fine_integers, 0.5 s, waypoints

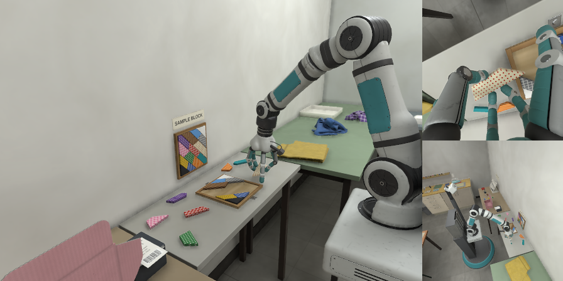R 525 -185 61, 14 -5 -99, 97 22 12, 35, tips 0 -26 147, 104 -34 136, 14 20 147, -15 20 146, -106 -34 135. Base. Camera 48 778 542, 57 -76 -32, -81 -59 -4
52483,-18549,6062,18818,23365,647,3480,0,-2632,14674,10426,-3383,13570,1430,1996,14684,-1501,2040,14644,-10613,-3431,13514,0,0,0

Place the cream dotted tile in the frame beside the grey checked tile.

54484,-14195,6725,5317,28374,-336,1992,0,-2297,14533,10377,-3379,13592,1247,1715,14545,-1500,1840,14644,-10367,-3405,13605,-22,23,2
